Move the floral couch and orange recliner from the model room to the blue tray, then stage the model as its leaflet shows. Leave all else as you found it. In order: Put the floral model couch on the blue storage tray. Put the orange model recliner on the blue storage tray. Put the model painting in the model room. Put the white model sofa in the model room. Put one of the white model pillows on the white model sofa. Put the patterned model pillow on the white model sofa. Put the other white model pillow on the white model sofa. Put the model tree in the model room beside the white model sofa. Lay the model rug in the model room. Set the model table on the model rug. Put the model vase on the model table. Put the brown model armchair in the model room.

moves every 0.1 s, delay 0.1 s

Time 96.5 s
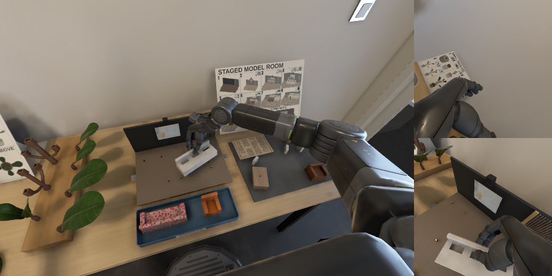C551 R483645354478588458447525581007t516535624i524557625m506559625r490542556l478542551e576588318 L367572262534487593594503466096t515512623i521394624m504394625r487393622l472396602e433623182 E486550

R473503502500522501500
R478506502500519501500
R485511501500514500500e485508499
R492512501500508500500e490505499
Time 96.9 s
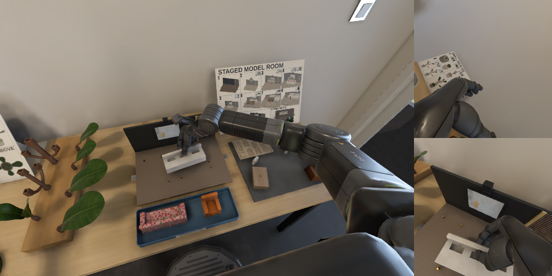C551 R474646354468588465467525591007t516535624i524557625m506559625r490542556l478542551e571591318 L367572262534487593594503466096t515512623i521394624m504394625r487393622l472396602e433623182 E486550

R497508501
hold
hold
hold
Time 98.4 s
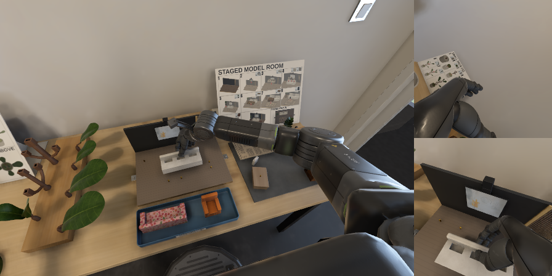C551 R472650354465588468474524594007t516535624i524557625m506559625r490542556l478542551e569593317 L367572262534487593594503466096t515512623i521394624m504394625r487393622l472396602e433623182 E486550

R502501501
R501503500i497488495r500501499
R501505501
R500505500
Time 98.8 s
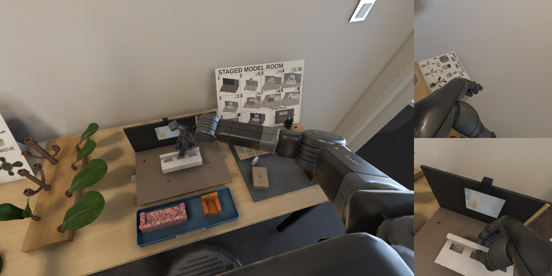C551 R473651355463589472475519595007t516535624i524557625m506558625r490542556l478542551e570594316 L367572262534487593594503466096t515512623i521394624m504394625r487393622l472396602e433623182 E486550

R501505500
R500505500
R501505501
R501505501
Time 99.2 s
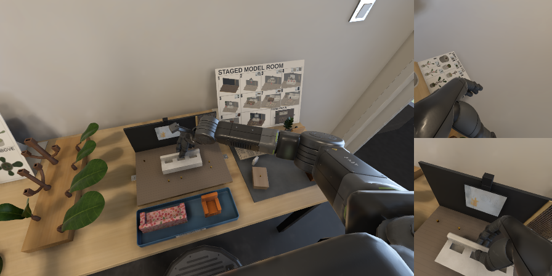C551 R473653354463589472475520595007t515535624i523557625m506558625r490543556l478542551e570595316 L367572262534487593594503466096t515512623i521394624m504394625r487393622l472396602e433623182 E486550

R501505500
R501504500
hold
R501499501
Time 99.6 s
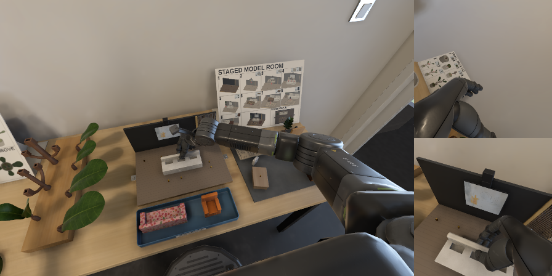C551 R473655355463589472475519595007t515535624i523557625m506558625r490543556l478542551e570596315 L367572262534487593594504466096t515512623i521394624m504394625r487393622l472396602e433623182 E486550

hold
hold
hold
hold
hold
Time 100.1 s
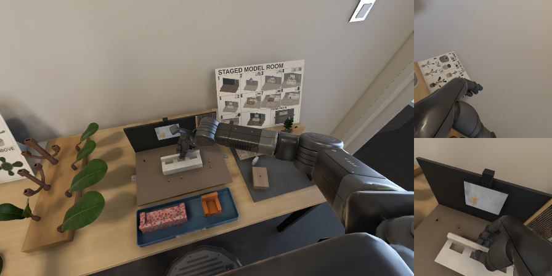C551 R473655355463589472475520595007t515535624i523557625m506558625r490543556l478542551e570596315 L367572262534487593594503466096t515512623i521394624m504394625r487393622l472396602e433623182 E486550

R500500500t501513496i499493498m500494498
Rt500502500i500499500m500499500
Rt500499500i500501500m500501500
Rt500499500i500502500m500502500
Rt500499499m500502499
Rt500498500i500503500m500503500
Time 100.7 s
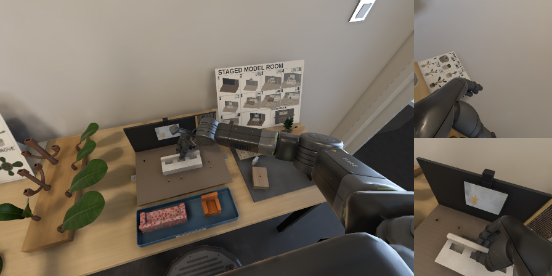C551 R473655354463589472475520595012t515533624i523559626m506560625r490543556l478542551e570596315 L367572262534487593594503466096t515512623i521394624m504394625r487393622l472396602e433623182 E486550

Rt500495500i500506500m500505500r500499502l500499502
Rr500499504l500499503
Ri500504500r501497505l501497504
Rr500499506l501499505
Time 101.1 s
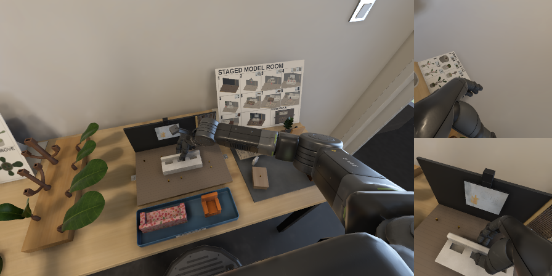C551 R473655354463589472475520595021t515528624i523564626m506565625r490541559l478541553e570596315 L367572262534487593594503466096t515512623i521394624m504394625r487393622l472396602e433623182 E486550

Rr500500504
Ri501501500r500501503l500500503
R501497501r500500502
R501491501r500500502l500500502
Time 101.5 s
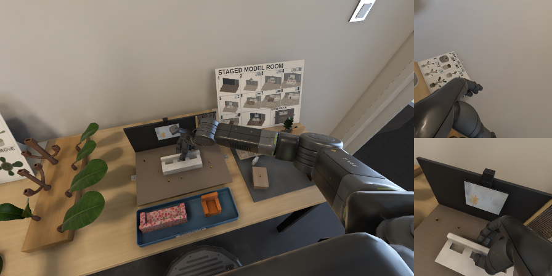C551 R473655354463589472475520595022t515528624i524566626m506565625r490541564l478539558e570596315 L367572262534487593594503466096t515512623i521394624m504394625r487393622l472396602e433623182 E486550

R501485501
R500480501r500500501
R500481500
R501487500
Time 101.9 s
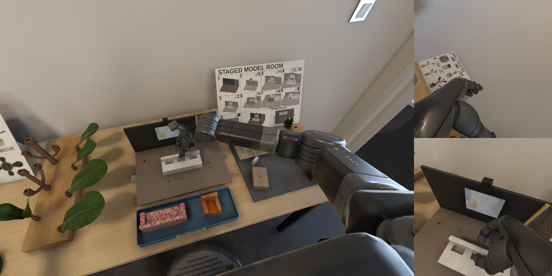C551 R472649355463589472475519595023t515528624i524566626m506565625r490541566l478539559e570594316 L367572262534487593594503466096t515512623i521394624m504394625r487393622l472396602e433623182 E486550

hold
R501499501
hold
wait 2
Ri500501500
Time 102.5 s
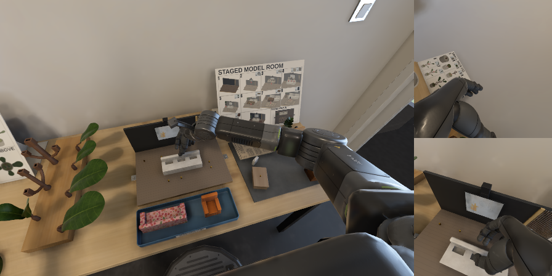C551 R473647354463589472475520595023t515528624i524566626m506565625r490541566l478539559e571593317 L367572262534487593594503466096t515512623i521394624m504394625r487393622l472396602e433623182 E486550

Rt500493502i499509502m499495496
Rt500480502i497523502m499482481
Rt500468500i494532499m499480465
Rt500468497i495529496m499486459
Rm500496471
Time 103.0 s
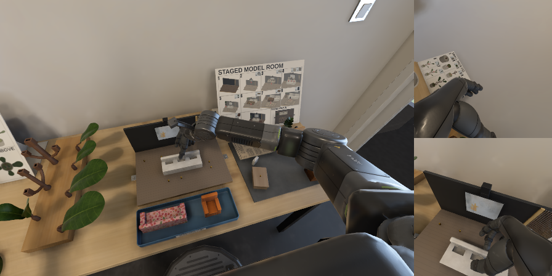C551 R473647354463589472475520595043t515509626i522588628m505548605r490541566l478539559e571593317 L367572262534487593594503466096t515512623i521394624m504394625r487393622l472396602e433623182 E486550

Ri496508498m501500486
Rm501500494
hold
Rt500499500
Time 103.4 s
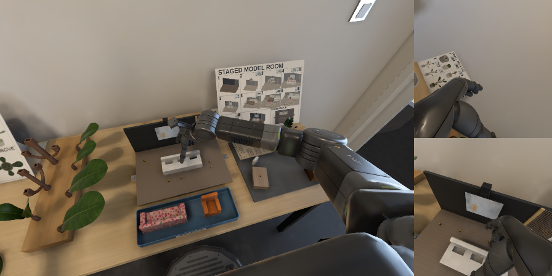C551 R473647354463589472475520595071t515489623i516606624m506544575r490541566l478539559e571593317 L367572262534487593594503466096t515512623i521394624m504394625r487393622l472396602e433623182 E486550

hold
R501500500501500500500t500507501i500497501
R502499497507500502500t500512502i499492502
R503498493514500504500t500513501i499490501
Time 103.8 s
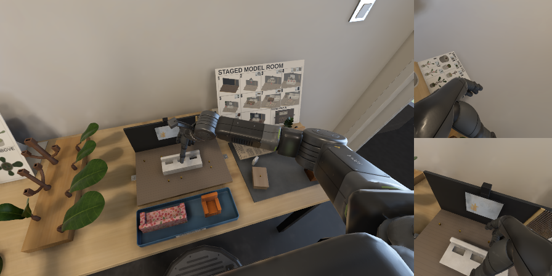C551 R473647354463589473475519595068t515490623i515604624m506544574r490541566l478539559e571593317 L367572262534487593594503466096t515512623i521394624m504394625r487393622l472396602e433623182 E486550

R504498490519499505500i500492501
R504497489521499505500t500505500i500495500
R503498489521499506500t500496499
R503498489520500506500t500501500i500490501m500500499r500500499l501500499e514519479
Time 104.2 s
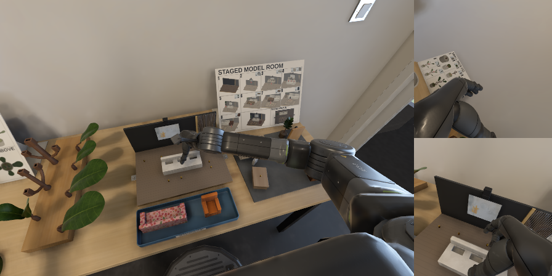C551 R473646352458591494474494596051t515503625i515594625m506544574r490541566l478539559e576598312 L366572262534487593594504466096t515512623i521394624m504394625r487393622l472396602e433623182 E486550

R503499490520500506500t500499499i500498500m500500501r500499500l501500500e512519478
R503498491519500505500t500503500i500497500m500499500
R503499494513500503500t501511500i501490500m500500498r500500498l500500498
R501499498506500502500t500500499i500502500m499500500r500500501l500500501
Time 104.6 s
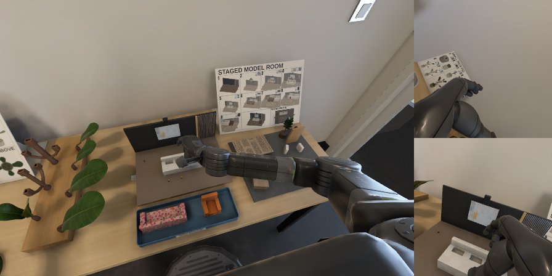C551 R474645349452586516475468591049t515502625i515589626m506543574r490540566l479539559e581605304 L366572262534487593594503466096t515512623i521394624m504394625r487393622l472396602e433623182 E486550

Rt500498499m500500501r500500501l500500501
R500501501
hold
hold
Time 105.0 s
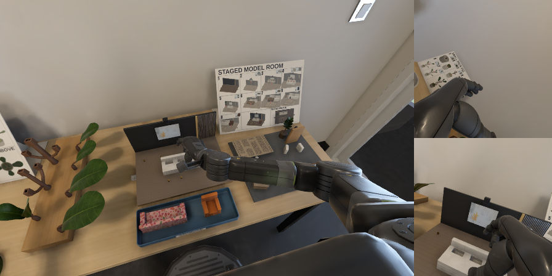C551 R474645348451585519475466591050t515502624i515591626m506543574r490540566l479539560e582607302 L367572262534487593594504466096t515512623i521394624m504394625r487393622l472396602e433623182 E486550

hold
R501501501
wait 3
R500508501
R500517501500501500500
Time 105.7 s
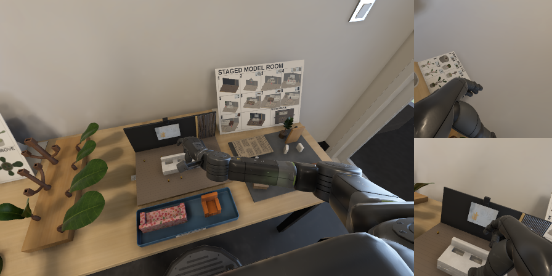C551 R474646348451585519475466591050t515502624i515591626m506543574r490540566l479539560e582607302 L367572262534487593594503466096t515512623i521394624m504394625r487393622l472396602e433623182 E486550

R500524501
R500524501
R500521501
R500517500
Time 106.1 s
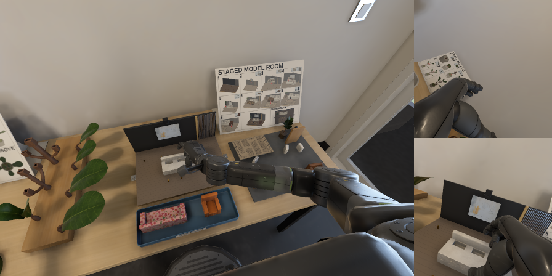C551 R474653349451585519476466591050t515502624i515591626m506543574r490540566l479539560e580610299 L367572262534487593594503466096t515512623i521394624m504394625r487393622l472396602e433623182 E486550

R501510501
hold
hold
hold
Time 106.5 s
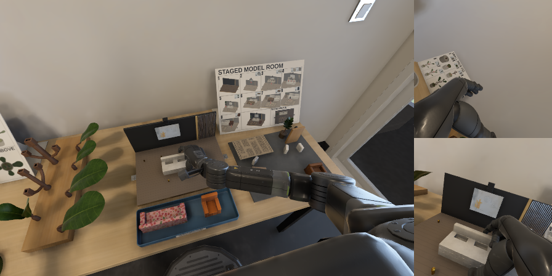C551 R474658348451585519476466591050t515502624i515591626m506543574r490540566l479539560e579612297 L367572262534487593594504466096t515512623i521394624m504394625r487393622l472396602e433623182 E486550

Rt500507500i500496499
Rt500512500i500491499
Rt500512500i500489500
Rt500503500i500497500
Rt500509499i501491500m500500498r500501498l500500498
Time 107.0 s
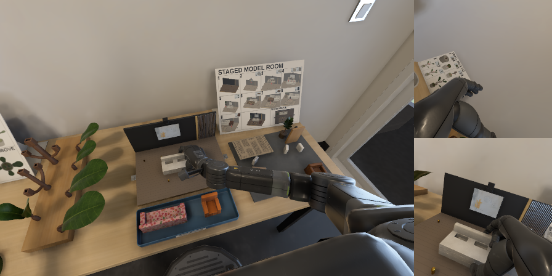C551 R474658348451585519476466591039t515510624i515585625m506543574r490540566l479539560e579612297 L367572262534487593594504466096t515512623i521394624m504394625r487393622l472396602e433623182 E486550

Rt501518498i502482499m500500497r500500497
Rt501523497i502478498m500500497r500500497l501500497
Rm500500497r500500497
Rt501526496i502477496m500500497r500500497l501500498
Rm500500497r500500497l500500498
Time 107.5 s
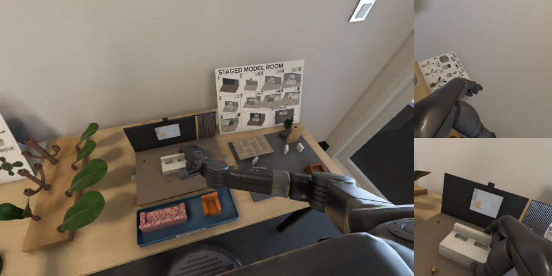C551 R474657348451585519476466591036t515511624i515582625m506543571r490540563l479539557e579612297 L366572262534487593594504466096t515512623i521394624m504394625r487393622l472396602e433623182 E486550

Rm500500497r500500497l500500498
hold
Rm500500497r500501497l500501498
hold
Rm500500497l500501498
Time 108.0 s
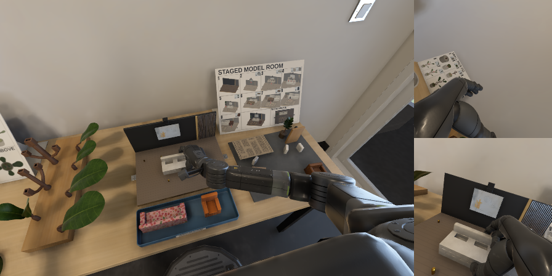C551 R474657348451585519476466591036t515511624i515582625m506543566r490541558l479540553e579612297 L367572262534487593594504466096t515512623i521394624m504394625r487393622l472396602e433623182 E486550

hold
R500500502m500501498r499501499l500501498
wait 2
R500489502m500501499r500501499e502494506
R498479504e501490511
R489477514e492489517
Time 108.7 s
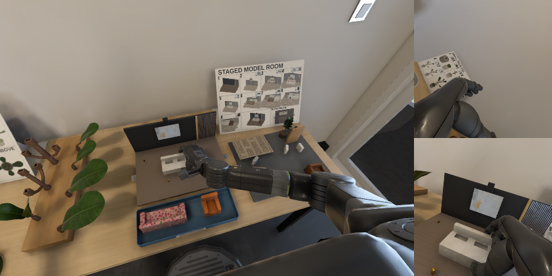C551 R474655349451585519476466591035t515512624i515581625m506545563r490542556l478542551e580610299 L367572262534487593594504466096t515512623i521394624m504394625r487393622l472396602e433623182 E486550

R479485524500499500500
R474493530
R476498529500499500500
R483506521
